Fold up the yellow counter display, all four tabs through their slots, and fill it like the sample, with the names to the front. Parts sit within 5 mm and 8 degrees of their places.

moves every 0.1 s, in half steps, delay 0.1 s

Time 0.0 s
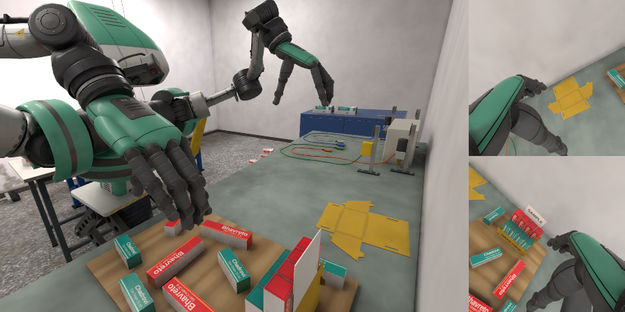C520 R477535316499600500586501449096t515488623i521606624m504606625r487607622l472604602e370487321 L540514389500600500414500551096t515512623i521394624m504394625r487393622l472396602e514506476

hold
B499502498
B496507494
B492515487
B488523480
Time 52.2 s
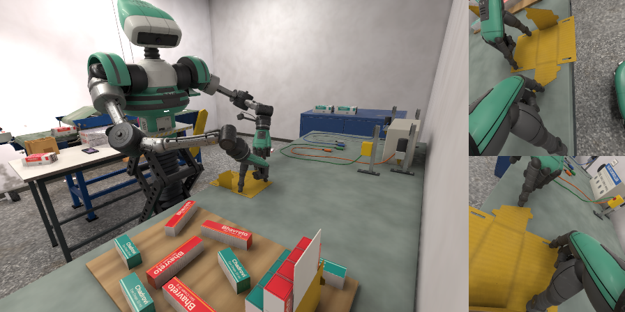C520 R514590431501600500582500557072t515487622i515604624m506544574r490540566l478539560e414543428 L522587481496598518517482597071t515512623i515397624m506457574r490460566l479461560e514531576

L500504493
L501502496i500495498
L501498496i500494497
L499492494
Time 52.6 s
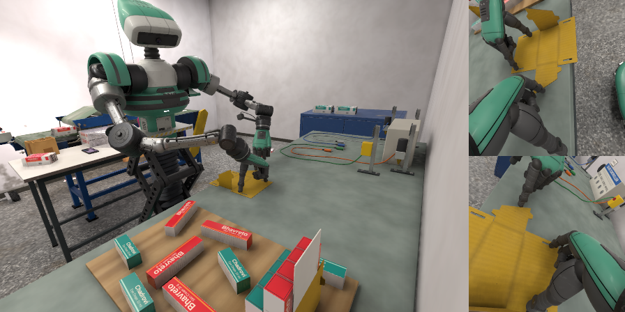C520 R514590431501600500582500557072t515487622i515604624m506544574r490540566l478539560e414543428 L522587480496598519517482597070t515512623i515398624m506457574r490460566l479461560e514531575

L499484492
L498476489i500498500
L494470485i501500501
L490464480i501501501
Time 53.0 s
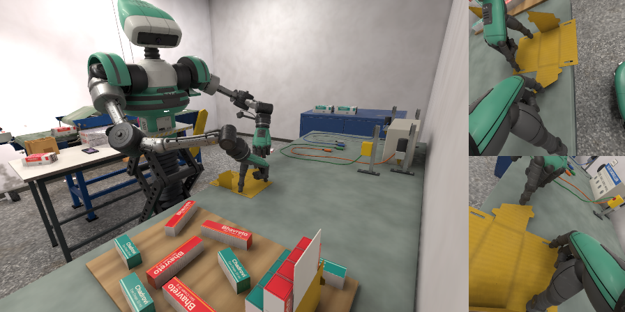C520 R514590431501600500582500557072t515487622i515604624m506544574r490540566l478539560e414543428 L522584479496598519517482597069t515513623i515399624m506457574r490460566l479461560e515530574

L484462475i501499500
Rt499505501 L476462472
L469468464i500496499
L464480458i499496499
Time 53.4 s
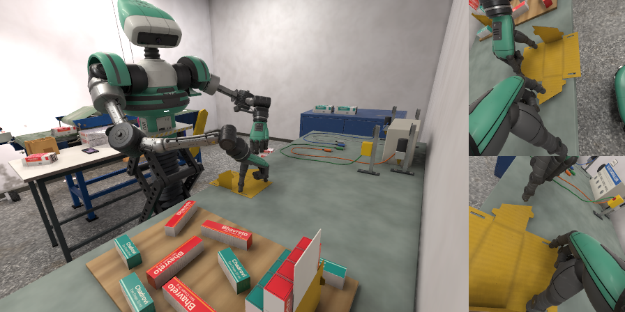C520 R514590430501600500582500557072t515487622i515604624m506544574r490540566l478539560e414543428 L518576475496598519517482597069t515513623i516399625m506457574r490460566l479461560e516530570

L460492450i499496499
L458508449e499510454
L461520448i500498500
L468534456
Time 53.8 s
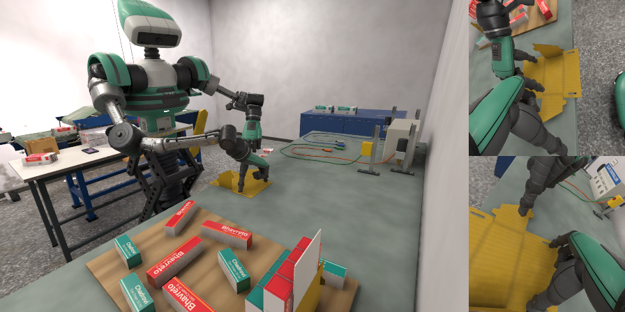C520 R514590430501600500582500557072t515487622i515604624m506544574r490540566l478539560e414543428 L509575465496598519517482597072t515513623i515395624m506457574r490460566l479461560e516532560

L476544465
L485548476
L491542486
L496528492
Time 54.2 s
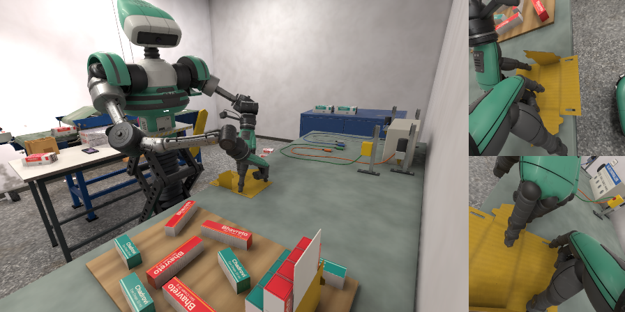C520 R514590430501600500582500557072t515487622i515604624m506544574r490540566l478539560e414543428 L504584459496598519517482597071t515513623i515396624m506457574r490460566l479461560e513536556

Ri500487503 L501514496
hold
hold
hold
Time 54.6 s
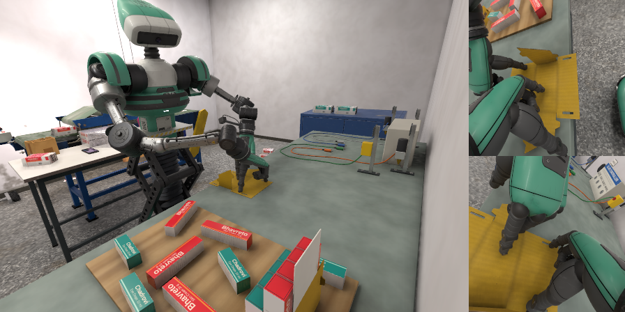C520 R514590431501600500582500557072t515487622i515604624m506544574r490540566l478539560e414543428 L504586458496598519517482597071t515513623i515396624m506457574r490460566l479461560e513537555

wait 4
L504492501
L508472506
L516454515
Ri501487503 L528446529
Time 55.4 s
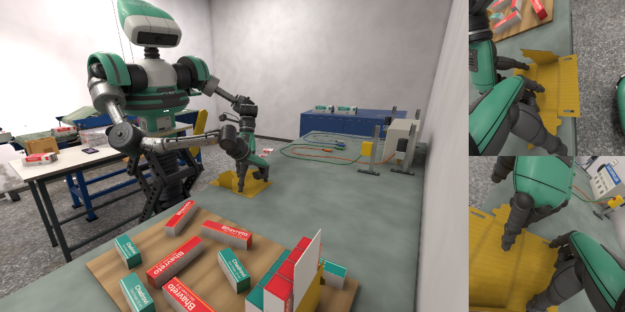C520 R514590431501600500582500557072t515487622i515604624m506544574r490540566l478539560e414543428 L505581460496598519517482597071t515513623i515396624m506457574r490460566l479461560e514535557

L537452540
L542470547
L541486546
Rt499505501 L536492539
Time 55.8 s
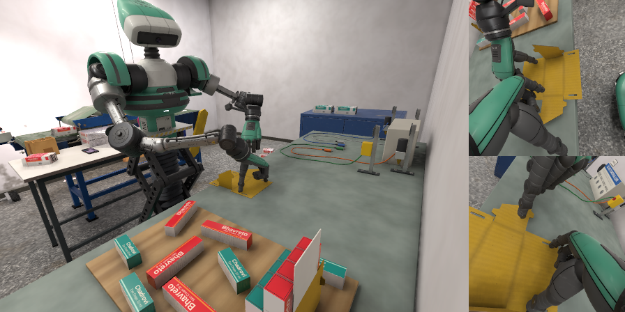C520 R514590431501600500582500557072t515487622i515604624m506544574r490540566l478539560e414543428 L513574469496598519517482597071t515513623i515396624m506457574r490460566l479461560e516531566

L527494528
L515498514
hold
hold
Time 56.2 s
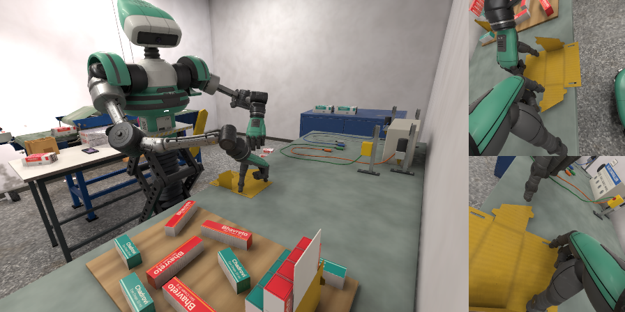C520 R514590431501600500582500557072t515487622i515604624m506544574r490540566l478539560e414543428 L516573473496598519517482597071t515513623i515396624m506457574r490460566l479461560e516529569

hold
Rt498505501
hold
L504502498
hold
L502502497
L502502497
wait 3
Rt499505501
hold
hold
L515508514
L526516529
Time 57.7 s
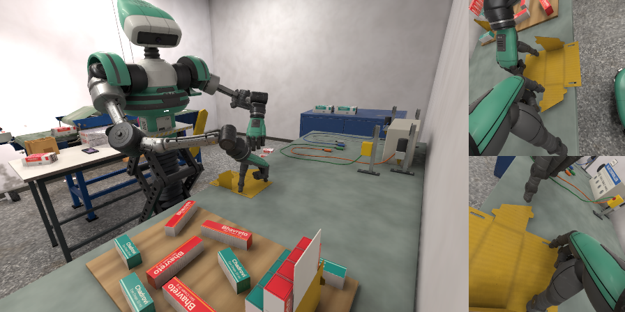C520 R514590431501600500582499557072t515487622i515604624m506544574r490540566l478539560e414543428 L516573473496598519517482597071t515513623i515396624m506457574r490460566l479461560e516529570

L534536541499500502500
L534552541
L524558531
L514552515
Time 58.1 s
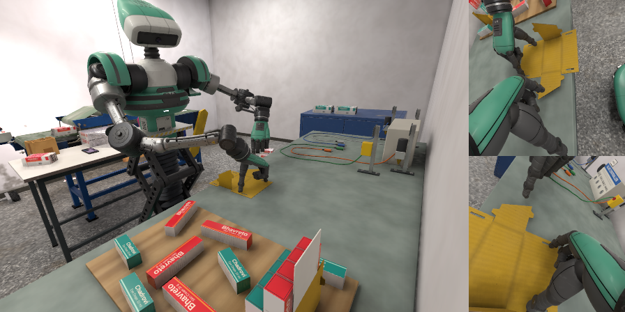C520 R514590431501600500582499557072t515487622i515604624m506544574r490540566l478539560e414543428 L522581482496598518518483597071t515513623i515396624m506457574r490460566l479461560e514529577

L506538502
L504524498
L501512498
L501506498
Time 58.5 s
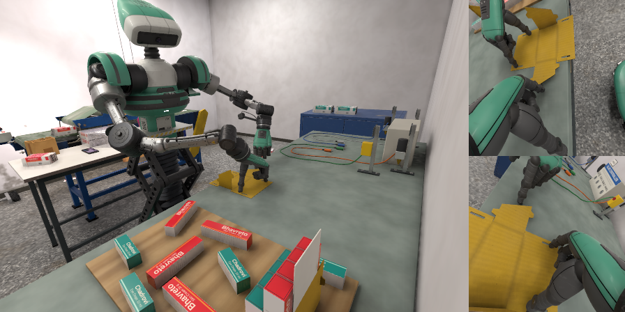C520 R514590431501600500582499557072t515487622i515604624m506544574r490540566l478539560e414543428 L523588483496598518518483597071t515513623i515396624m506457574r490460566l479461560e513530578

hold
Li500498499
hold
Li500497499
hold
R495522496500500503500 L503502500i500496498
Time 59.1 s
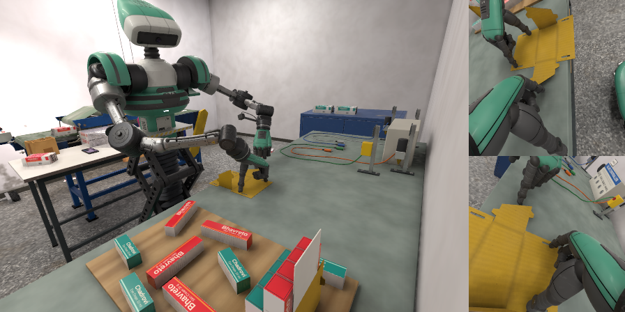C520 R514590431501600500582500557072t515487622i515604624m506544574r490540566l478539560e414543428 L523588483496598518518483597071t515513623i515396624m506457574r490460566l479461560e513530578

L501498498
L502496497
L502496497i500496499
Li500497499
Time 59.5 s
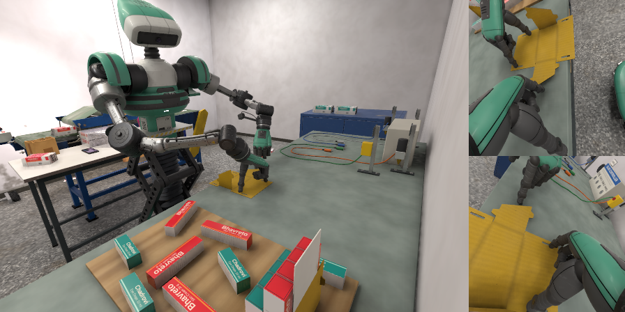C520 R514590431501600500582499557072t515487622i515604624m506544574r490540566l478539560e414543428 L523587483496598518518483597071t515513623i515396624m506457574r490460566l479461560e513530578

L501500498i500498499
Li500501500
hold
hold
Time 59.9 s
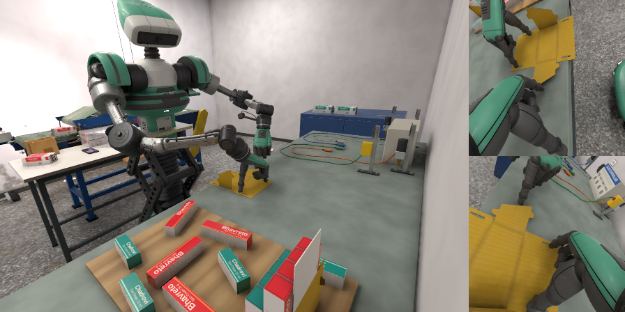C520 R514590431501600500582499557072t515487622i515604624m506544574r490540566l478539560e414543428 L523587483496598518518483597072t515513623i515394623m506457574r490460566l479461560e513530578

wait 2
L499504494
R494522495502500501500 L499508492
Rt500505501 L498508489500500497500
L501504488
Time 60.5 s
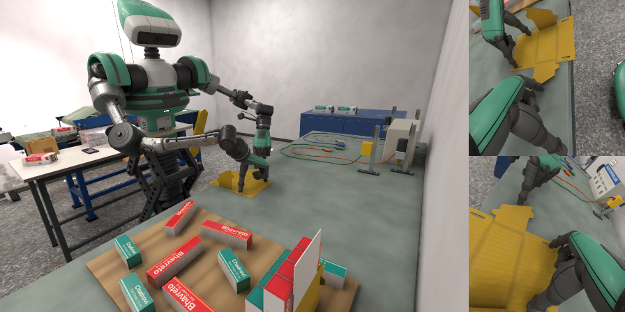C520 R514590431501600500582499557071t515487622i515602625m506544574r490540566l478539560e414543428 L523587482496598518518483597072t515513623i515395624m506457574r490460566l479461560e513531577

L500504490i500499500
L502506491502500501500
L502506491i500497499
L500506493
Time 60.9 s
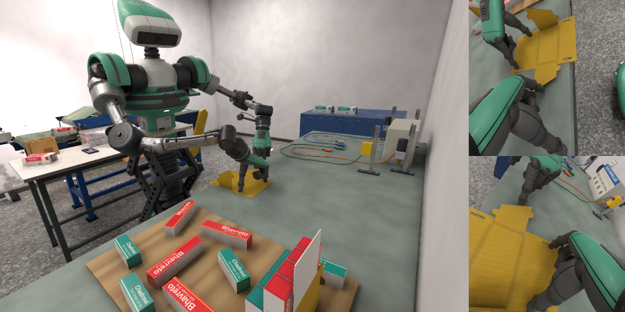C520 R514590431501600500582499557070t515487622i515602625m506544574r490540566l478539560e414543428 L522587480496598517517483597070t515512623i516398625m506457574r490460566l479461560e513531576

L500504493i499494498
L499500494i499493497
L500496493i499492497
Rt501505501 L499488492
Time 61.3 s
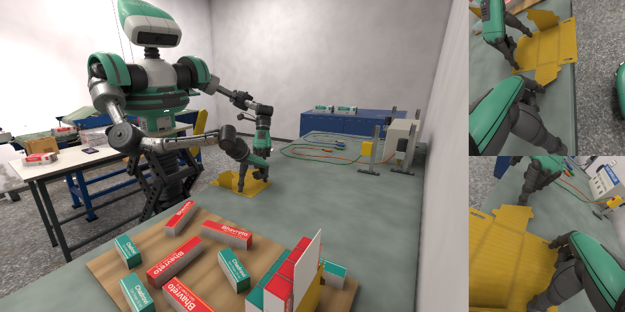C520 R514590431501600500582499557070t515487622i515602625m506544574r490540566l478539560e414543428 L522587480496598518517483597070t515513623i515399625m506457574r490460566l479461560e514531575

L498480489i500491496
R495524496 L495472486
L493466482i500489495
L487462478i500488495e511490486
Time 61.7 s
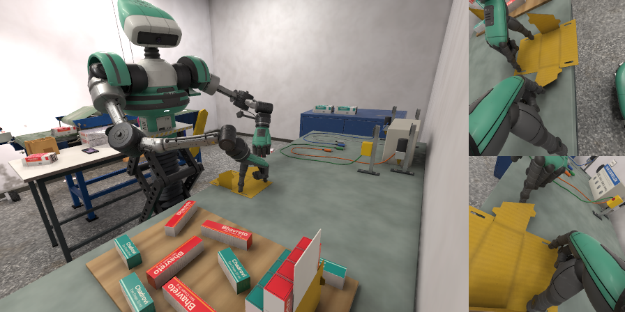C520 R514590431501600500582499557070t515487622i515602625m506544574r490540566l478539560e414543428 L522583479497598518517483597069t515513623i515399625m506457574r490460566l479461560e514530574

L479462472i501487494
L472468467
L466476459
L460486453i500497498
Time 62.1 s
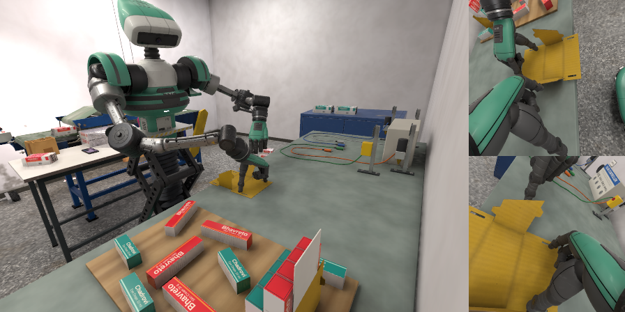C520 R514590430501600500582499557070t515487622i516602625m506544574r490540566l478539560e414543428 L517576473496598518517483597073t515513623i515391622m506457574r490460566l479461560e516530569

L458500449i500501501
L460514447i500503501
L466530452
L472540461
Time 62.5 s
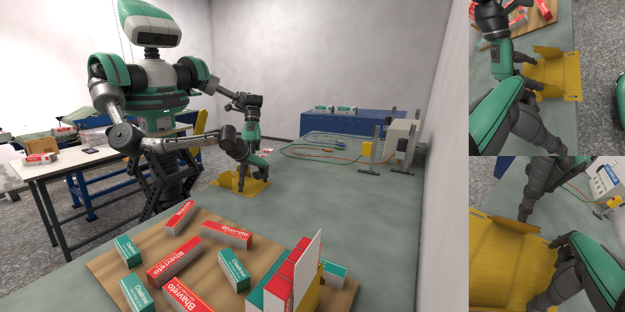C520 R514590430501600500582499557070t515487622i516602625m506544574r490540566l478539560e414543428 L508576463496598518518483597072t515513623i515394623m506457574r490460566l479461560e515534559

L480548473
L487546480
L496534489
L499518494
